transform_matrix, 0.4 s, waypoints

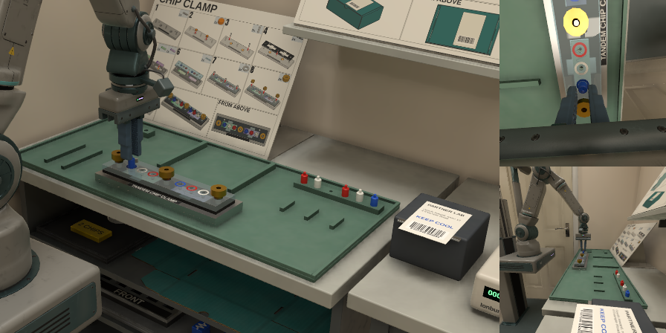R 453 57 73, 0 1 -100, -100 4 0, 15. Camera -497 -769 620, 78 47 -42, 53 -85 4
matrix: -0.039 -0.999 0.002 0.453 -0.999 0.039 0.006 0.057 -0.006 -0.002 -1.000 0.073; gripper: 0.015

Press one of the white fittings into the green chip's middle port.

matrix: -0.040 -0.999 0.008 0.454 -0.999 0.040 -0.001 0.055 0.001 -0.008 -1.000 0.085
